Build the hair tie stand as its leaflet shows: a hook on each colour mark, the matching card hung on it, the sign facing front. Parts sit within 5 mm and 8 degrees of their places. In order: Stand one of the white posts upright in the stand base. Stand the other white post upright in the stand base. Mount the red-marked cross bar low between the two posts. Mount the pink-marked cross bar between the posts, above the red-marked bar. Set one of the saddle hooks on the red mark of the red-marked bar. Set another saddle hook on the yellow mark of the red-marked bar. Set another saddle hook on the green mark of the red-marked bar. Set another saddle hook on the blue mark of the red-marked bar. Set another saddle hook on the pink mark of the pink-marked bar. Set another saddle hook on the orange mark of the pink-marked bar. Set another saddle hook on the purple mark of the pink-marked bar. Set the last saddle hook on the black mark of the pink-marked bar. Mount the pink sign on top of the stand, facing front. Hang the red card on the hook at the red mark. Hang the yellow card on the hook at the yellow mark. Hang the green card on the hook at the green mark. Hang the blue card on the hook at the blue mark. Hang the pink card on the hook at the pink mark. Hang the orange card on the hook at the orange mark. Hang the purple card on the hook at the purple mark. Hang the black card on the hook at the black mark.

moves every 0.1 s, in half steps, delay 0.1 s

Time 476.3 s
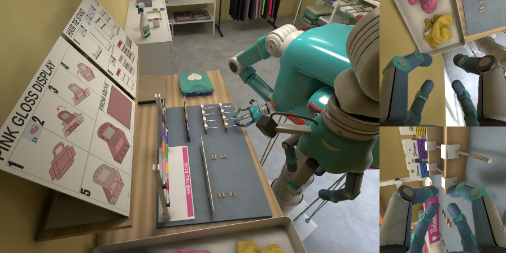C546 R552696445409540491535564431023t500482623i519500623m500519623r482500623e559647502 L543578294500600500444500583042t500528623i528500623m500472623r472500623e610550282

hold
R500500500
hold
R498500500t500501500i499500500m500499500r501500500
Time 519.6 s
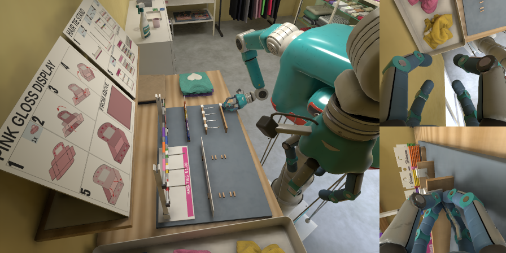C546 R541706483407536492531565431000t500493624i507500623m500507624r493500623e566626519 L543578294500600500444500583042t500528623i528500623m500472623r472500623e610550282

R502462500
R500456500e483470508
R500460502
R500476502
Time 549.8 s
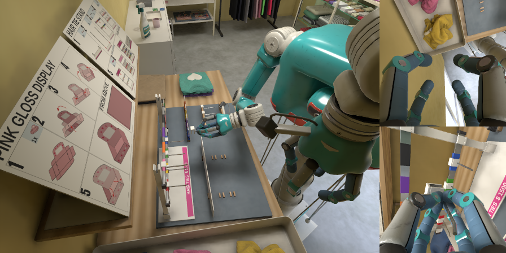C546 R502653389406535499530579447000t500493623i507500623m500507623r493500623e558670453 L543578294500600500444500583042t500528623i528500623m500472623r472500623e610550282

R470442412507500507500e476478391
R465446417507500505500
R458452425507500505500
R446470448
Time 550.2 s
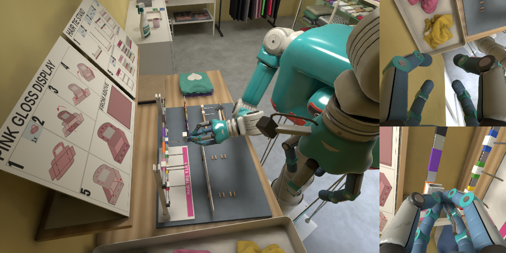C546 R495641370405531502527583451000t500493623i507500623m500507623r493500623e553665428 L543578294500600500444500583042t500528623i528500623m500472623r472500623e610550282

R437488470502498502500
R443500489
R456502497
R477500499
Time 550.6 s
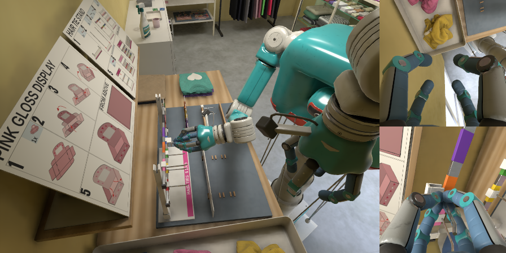C546 R483638362405530502526585454000t500493623i507500623m500507623r493500623e545660421 L543578294500600500444500583042t500528623i528500623m500472623r472500623e610550282

hold
R502498502i491499495m501492497r506499497
Ri491499495m501492497r506499497
Rt500507496i491499495m501492496r506499497
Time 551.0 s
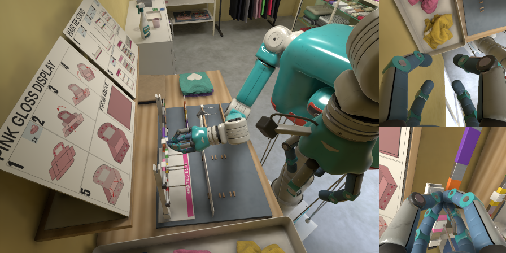C546 R479638362405530502526585454000t500494623i507500623m500507624r493500623e544659421 L543578294500600500444500583042t500528623i528500623m500472623r472500623e610550282

Ri491499495m501492496r506499497
Ri491499495m501492496r506499497
R504496501i491499495m501492496r506499497
Ri491499495m501492495r507499496
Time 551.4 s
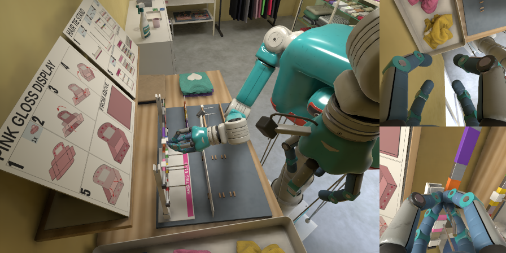C546 R480638362405530502526585454000t500494623i507500623m500507624r493500623e544659421 L543578294500600500444500583042t500528623i528500623m500472623r472500623e610550282

Ri491499495m501491495r507499496
Ri491499495m501491495r506499496
Rt500506497i491499495m501492496r506499497
R500500502i491499495m501492496r506499497
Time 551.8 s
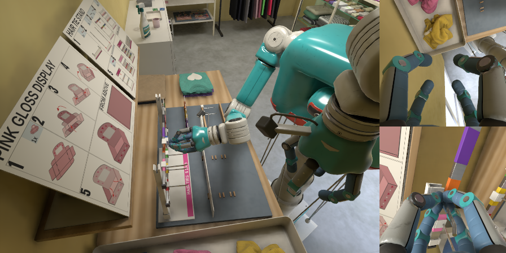C546 R480638362405530502526585454000t500494623i507500623m500507624r493500623e544659421 L543578294500600500444500583042t500528623i528500623m500472623r472500623e610550282

R498502502496498503500i491499495m501492496r506499497
R496504503495496503500i491499495m501491496r506499497
R495506505495494503500i491499495m501491495r506499496
R496508503495494503500
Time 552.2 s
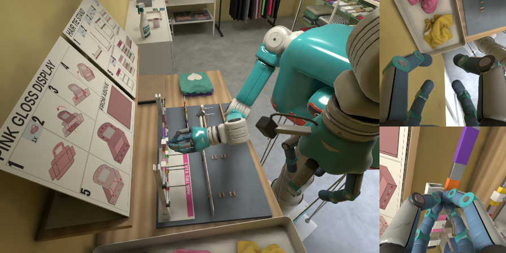C546 R479639362404529500525584452000t500494623i507500623m500507624r493500623e544660423 L543578294500600500444500583042t500528623i528500623m500472623r472500623e610550282

R498512502
R500508502i491499495m501492495r506499497
Ri491499495m501492495r506499497
Ri491499495m501492495r506499497
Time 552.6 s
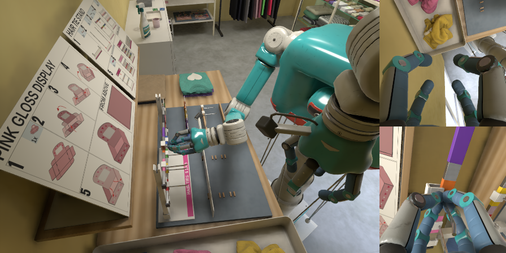C546 R478642362404527496525583451000t500494623i507500623m500507623r493500622e545661426 L543578294500600500444500583042t500528623i528500623m500472623r472500623e610550282

Ri492499495m501492496r506499497
hold
R502500500500500502500
R502506500499502504500i493499497m501493497r505499498
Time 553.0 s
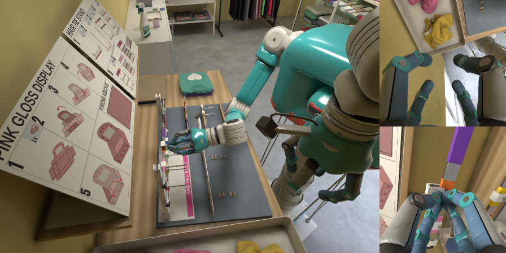C546 R478642362404527496525583451000t500494623i507500622m500507623r493500623e545661426 L543578294500600500444500583042t500528623i528500623m500472623r472500623e610550282

R500512500499504504500t500505497i494499497m501494497r504499498
R500518502i494499497m501494497r504499498
R500516502i494499497m501493497r504499498
R502506502500500502500i494499497m501493497r504499498
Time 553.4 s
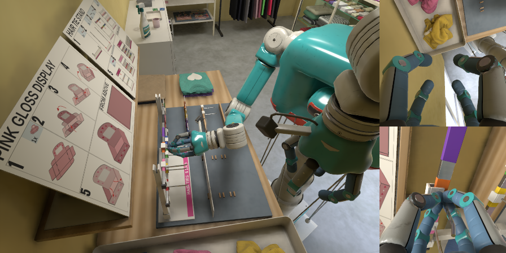C546 R478645362403525498523584450000t500494623i507500623m500507624r493500623e546662426 L543578294500600500444500583042t500528623i528500623m500472623r472500623e610550282

hold
hold
hold
Rt500502498i497500498m500497498r502500499
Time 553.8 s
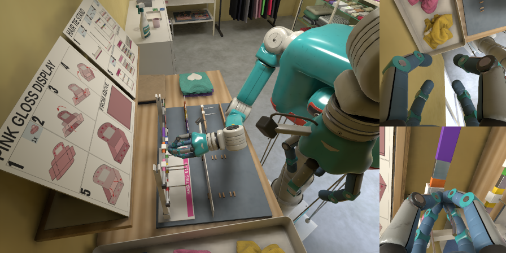C546 R478646362403524498522584451000t500494623i507500623m500507624r493500623e546662427 L543578294500600500444500583042t500528623i528500623m500472623r472500623e610550282

Rt500501500i499500500m500499500r501500500
Rt500499500i501500500m500502500r498500500
Rt500497500i503500500m500503500r497500500
Rt500496500i504500500m500504500r496500500
Rt500492500i508500500m500508500r492500500
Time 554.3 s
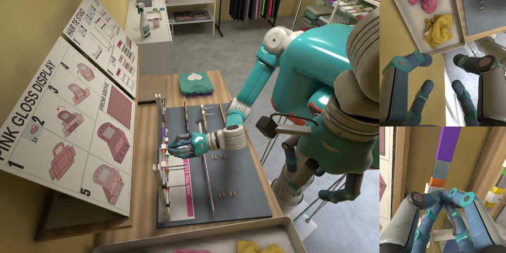C546 R478646362403524498522584451004t500492623i509500623m500509624r491500623e546662427 L543578294500600500444500583042t500528623i528500623m500472623r472500623e610550282

Ri506500500m500507499r494500500
hold
Ri502500500m500502500
hold
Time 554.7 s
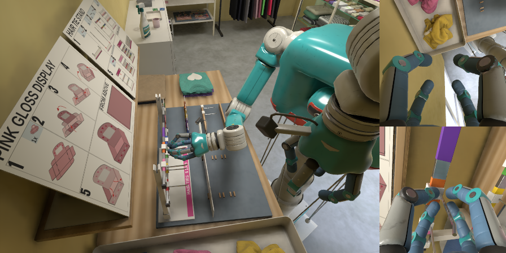C546 R478646362403524498522584451018t500484623i515500623m500516623r485500623e546662427 L543578294500600500444500583042t500528623i528500623m500472623r472500623e610550282

hold
hold
R519494502
R542490506
R565486507
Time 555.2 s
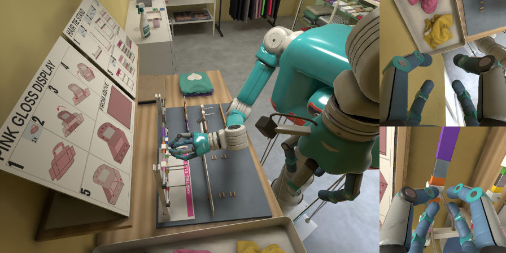C546 R481645362403524498522584451019t500484623i516500623m500516624r484500623e547662427 L543578294500600500444500583042t500528623i528500623m500472623r472500623e610550282

R576486513
R572498532500500498500
R562516555497500495500
R548530576496500493500
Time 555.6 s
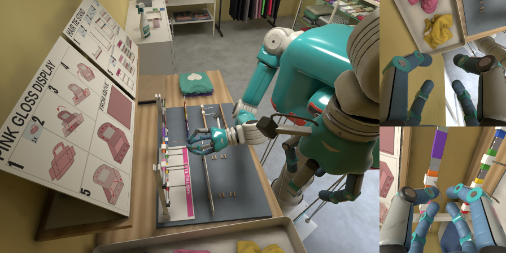C546 R496645367403526498524584450019t500484623i516500623m500516624r484500623e554666429 L543578294500600500444500583042t500528623i528500623m500472623r472500623e610550282

R536538587496502493500
R529542590496502493500
R527542590496500493500
R525540591496500491500
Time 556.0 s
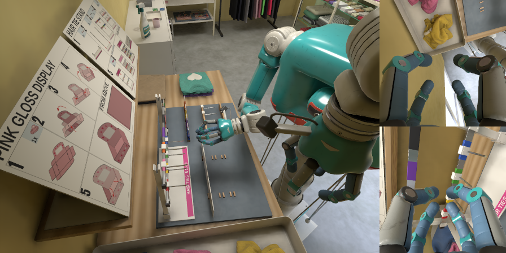C546 R504654386405531497528581448019t500484623i516500623m500516624r484500623e563671447 L543578294500600500444500583042t500528623i528500623m500472623r472500623e610550282

R523540593496502491500
R521540594494502491500
R519540594494502489500
R517540594496502489500
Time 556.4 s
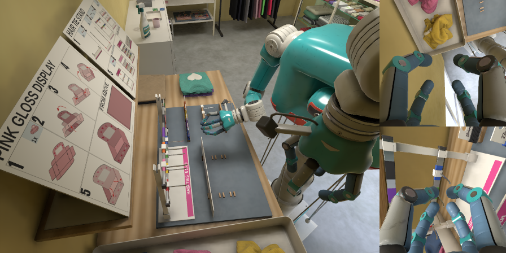C546 R508663406408538496534576445019t500484623i516500623m500516624r484500623e573670470 L543578294500600500444500583042t500528623i528500623m500472623r472500623e610550282

R515538595496502489500e535450609
R513538595493502487500e532440608
R513536595493502487500
R514536597495502487500
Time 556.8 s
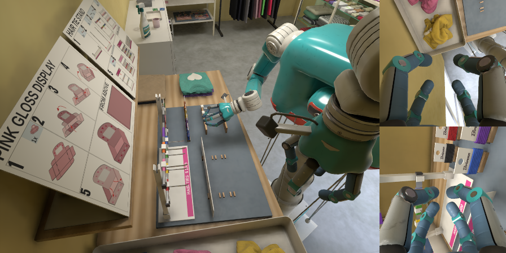C546 R512672426412547495540570441019t500484623i516500623m500516624r484500623e581659493 L543578294500600500444500583042t500528623i528500623m500472623r472500623e610550282

R514536597495502487500
R514536597493502485500
R516536597493502485500
R522536596494504483500
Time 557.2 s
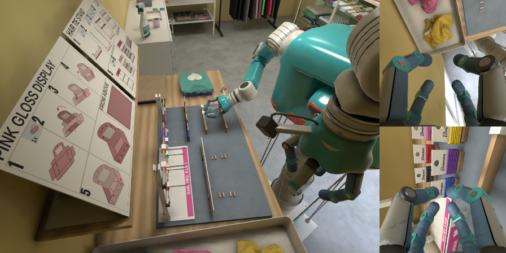C546 R515681447417556493547562438019t500484623i516500623m500516624r484500623e589641513 L543578294500600500444500583042t500528623i528500623m500472623r472500623e610550282

R525536591494504483500
R525542581493504485500
R523550565495502487500
R516548538
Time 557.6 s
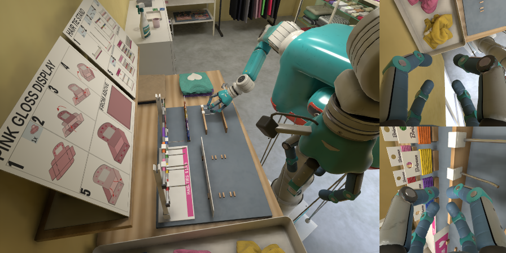C546 R520691465424565492553553434019t500484623i516500623m500516624r484500623e595623522 L543578294500600500444500583042t500528623i528500623m500472623r472500623e610550282

R507538513500500498500
R502520502
hold
hold
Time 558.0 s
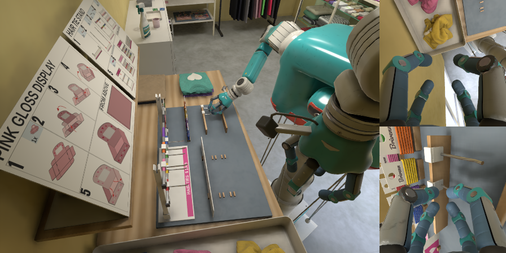C546 R521698468426567492554552434019t500484623i516500623m500516624r484500623e597623522 L543578294500600500444500583042t500528623i528500623m500472623r472500623e610550282

hold
R500498500
R498498500
hold
R498498500
hold
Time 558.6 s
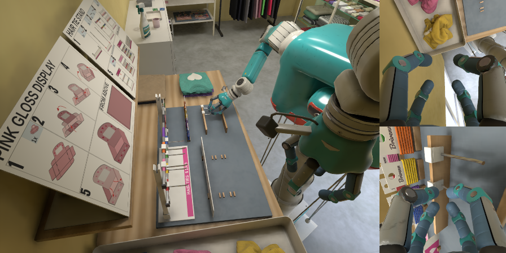C546 R521698468426567492554552434019t500484623i516500623m500516624r484500623e597623522 L543578294500600500444500583042t500528623i528500623m500472623r472500623e610550282

hold
hold
R493514497
R483528497
R479532498
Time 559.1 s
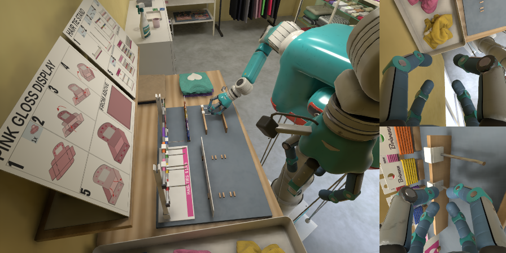C546 R520699468426567492554552434019t500484623i516500623m500516624r484500623e596625521 L543578294500600500444500583042t500528623i528500623m500472623r472500623e610550282

R484526499
R492514500
R498502500
hold
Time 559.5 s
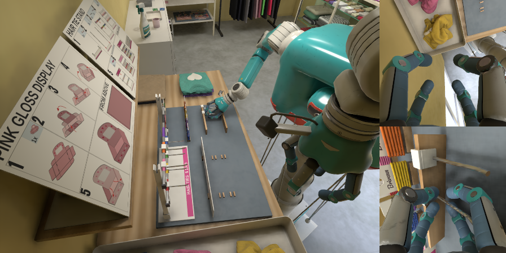C546 R517705467426567492554552434019t500484623i516500623m500516624r484500623e594629519 L543578294500600500444500583042t500528623i528500623m500472623r472500623e610550282

hold
Rt500505500i495500500m500494499r505500500
R500498500
Rt500505500i495500500m500494500r505500500
Rt500505500i495500500m500495500r505500500
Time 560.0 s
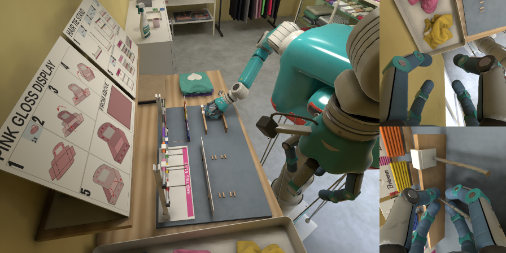C546 R517705467426567492554552434012t500487623i513500623m500513623r487500623e594630519 L543578294500600500444500583042t500528623i528500623m500472623r472500623e610550282

Rt500505500i495500500m500495500r505500500
Rt500505500i495500500m500494500r505500500
Rt500500499i494500500m500494500
Rt500503498i497500498m500497498r504500498
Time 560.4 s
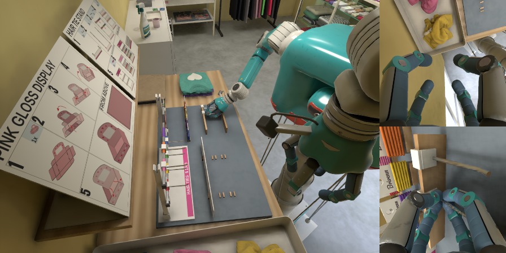C546 R517705467426567492554552434004t500492624i509500624m500509624r491500624e594630519 L543578294500600500444500583042t500528623i528500623m500472623r472500623e610550282

Rt500506497i492500495m500492495r509500495
Rt500508497i491500494m500491494r510500494
Rt500507497
hold
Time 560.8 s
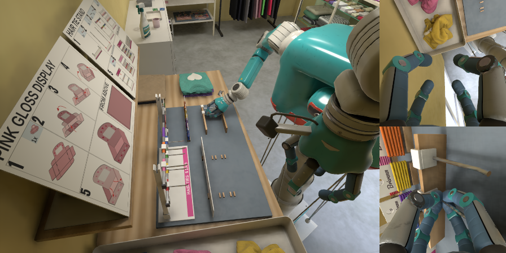C546 R516705467426567492554552434002t500492623i508500623m500507624r492500624e594630519 L543578294500600500444500583042t500528623i528500623m500472623r472500623e610550282

hold
R502492500499500506500
R502484500498500513500
R502478500497500517500
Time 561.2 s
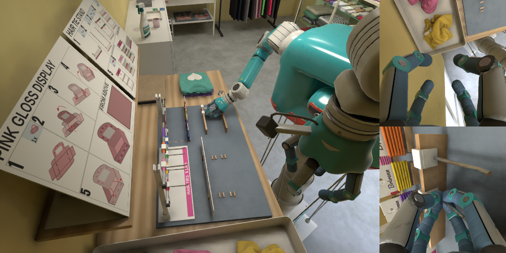C546 R517704467425565492553553434001t500493624i507500623m500507623r493500623e595630519 L543578294500600500444500583042t500528623i528500623m500472623r472500623e610550282

R502476502498500519500
R502476500498500519500
R504476499497500517500
R504478501499500516500
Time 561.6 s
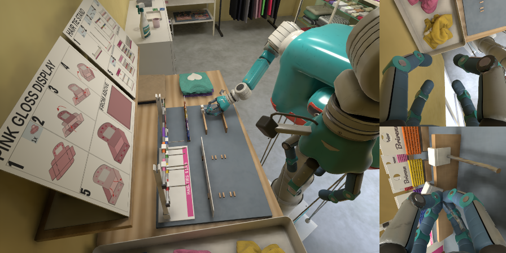C546 R516700467417555491545558432000t500493623i507500623m500507623r493500623e604632515 L543578294500600500444500583042t500528623i528500623m500472623r472500623e610550282

R502482502499500515500
R502490500
hold
R500496500
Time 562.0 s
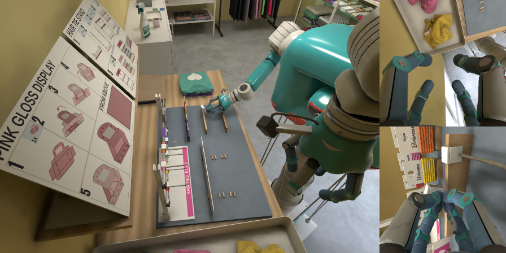C546 R517696467412547491540561432000t500493623i507500623m500506623r493500623e611633512 L543578294500600500444500583042t500528623i528500623m500472623r472500623e610550282

hold
R500496498
R497488484502500502500
R491476465503500504500
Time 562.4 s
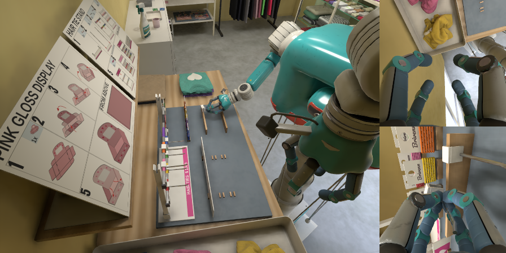C546 R517696467412547491540561432000t500493623i507500623m500506623r493500623e611633512 L543578294500600500444500583042t500528623i528500623m500472623r472500623e610550282

R482462444505500505500
R479450427507500505500
R477442419509500504500
R478440415509500506500
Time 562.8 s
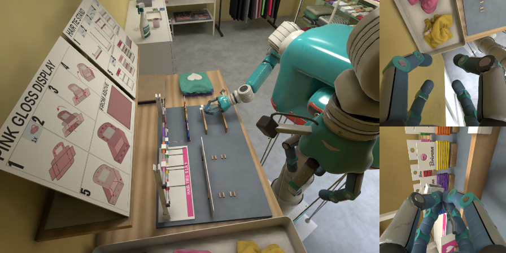C546 R513688456410544492538565434000t500493623i507500623m500506623r493500623e605638511 L543578294500600500444500583042t500528623i528500623m500472623r472500623e610550282

R478440415507500507500
R478440415507500507500t500506496i493499496r508499496
R480440414507500507500
R480438412507500507500
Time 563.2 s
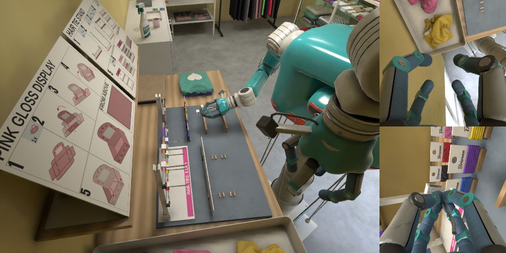C546 R509675438408540495534571438000t500493623i507500623m500506623r493500623e595652502 L543578294500600500444500583042t500528623i528500623m500472623r472500623e610550282

R480438412509500506500
R480438414509500504500
R478438415507500505500
R476440415507500507500i493499497r508499496
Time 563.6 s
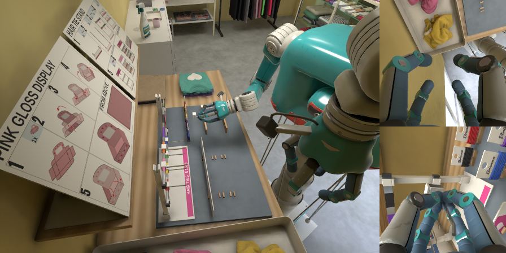C546 R504662419407536498531576443000t500493623i507500623m500506623r493500623e583666482 L543578294500600500444500583042t500528623i528500623m500472623r472500623e610550282

R476440415509502506500i493499497r508499496
R474440415509502506500i493499497r508499496
R473440416509500506500i493499496r508499495
R469442417509500506500i493499496r508499495
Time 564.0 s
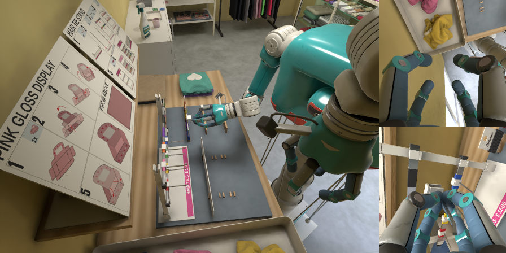C546 R499650401405532502526581448000t500493623i507500623m500506623r493500623e568671457 L543578294500600500444500583042t500528623i528500623m500472623r472500623e610550282

R462446422507500507500i493499496r508499496
R455454430507502505500i493499496r508499496
R445472450505500503500i493499496r508499496
R438490474502500502500i494499496m499493496r508499495
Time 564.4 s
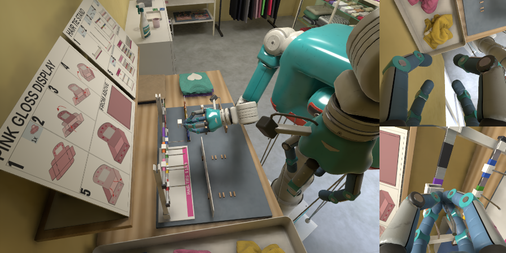C546 R490639384404528505522586453000t500493623i507500623m500506623r493500623e555668436 L543578294500600500444500583042t500528623i528500623m500472623r472500623e610550282

R445500491i494498497m499493496r508499496
R458502496i493498497m499493496r508498496
R479500498i493498497r508498496
Ri493498496m499493496r508498495
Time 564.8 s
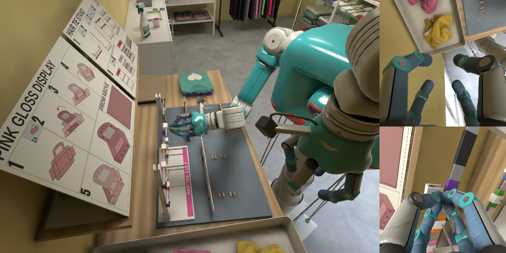C546 R478638379404527505522586454000t500493623i507500623m500506623r493500623e549665433 L543578294500600500444500583042t500528623i528500623m500472623r472500623e610550282

Ri493498496m499493496r508498495
Ri493498496m499493496r508498495
Ri493498497r508498496
Ri493498497r508498496
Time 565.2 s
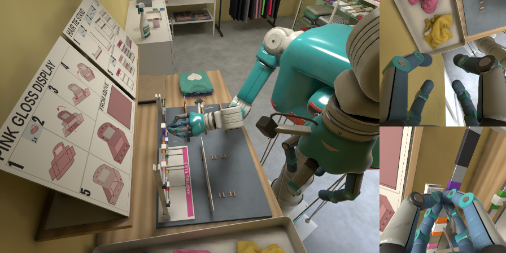C546 R477638379404527505522586454000t500493623i507500623m500506623r493500623e548664433 L543578294500600500444500583042t500528623i528500623m500472623r472500623e610550282

Ri493498497r508498496
R502496502i493498496m499493497r508498496
Ri493498496m499493497r508498496
Ri493498496r508498496
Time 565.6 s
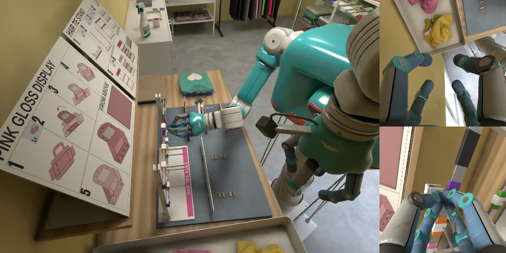C546 R477638379404527505522586454000t500493623i507500623m500507623r493500623e548664433 L543578294500600500444500583042t500528623i528500623m500472623r472500623e610550282

Ri493498496m499493496r509498495
Ri493498496m499493496r509498495
R502500502498498500500i493498496m499493496r509498495
R500502502496498499500i493498496m499493496r509498495
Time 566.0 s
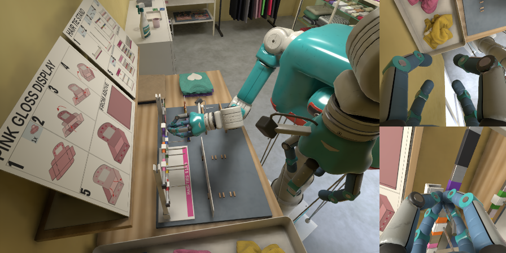C546 R477638379404527505522586454000t500493623i507500623m500506623r493500623e548664433 L543578294500600500444500583042t500528623i528500623m500472623r472500623e610550282

R498504502494496499500i493498496m499493496r509498495
R498506500492494500500i493498496m499493496r509498495
R500508502492496500500i493498496m499493496r509498495
R500510502i493498496m499493496r509498495
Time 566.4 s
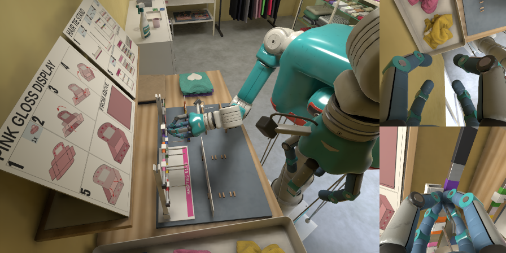C546 R477640379404528500524584451000t500493623i507500623m500506623r493500623e549665435 L543578294500600500444500583042t500528623i528500623m500472623r472500623e610550282

R500508500i494498497m499494497r509498496
R500504500i494498497m499494497r509498496
Ri493498496m499494496r509498495
Rt500507497i493498497m499493497r509498495
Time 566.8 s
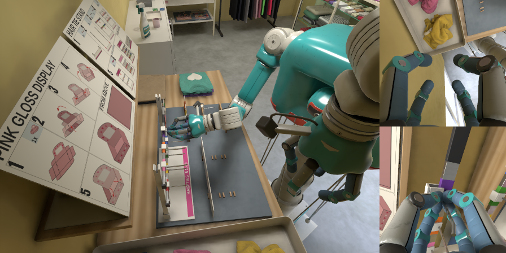C546 R477642379404528500524583450000t500493623i507500623m500507623r493500623e550666436 L543578294500600500444500583042t500528623i528500623m500472623r472500623e610550282

Ri493498497m499493497r509498495
R502500502500498502500i493498496m499493497r508498495
R502506502499496504500t500506496i493498495m499493496r508498495
R500512502i493498495m499493496r508498495
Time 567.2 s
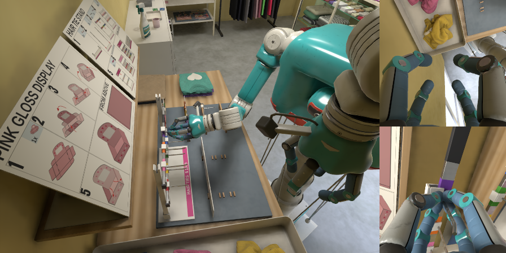C546 R477642379404527499524583450000t500493623i507500623m500507623r493500623e550666437 L543578294500600500444500583042t500528623i528500623m500472623r472500623e610550282

R500516502i493498496m499493496r509498495
R500512500t500506497i493498497m499493496r508498495
R502504500i493498497m499493496r508498495
Ri493498497m499494497r508498496
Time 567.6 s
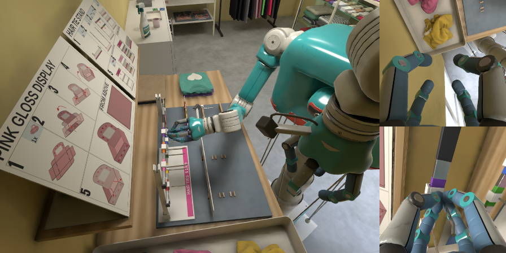C546 R477646379403526498524583450000t500493623i507500623m500506623r493500623e551667439 L543578294500600500444500583042t500528623i528500623m500472623r472500623e610550282

Ri493498497m499494497r508498496
Ri493498496r508498495
R500498502t500503498i496499498m500497498r504499497
Rt500499500i500500499m500499500r500500499
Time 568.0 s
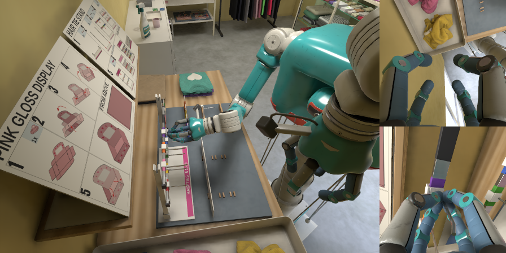C546 R477646379403526498524583450000t500493623i507500623m500507623r493500623e552667439 L543578294500600500444500583042t500528623i528500623m500472623r472500623e610550282

Rt500498500i502500500m500501500r499500500
Rt500497500i503500500m500503500r498500500
Rt500497500i504500500m500504500r497500500
Rt500493500i507500500m500508500r493500500
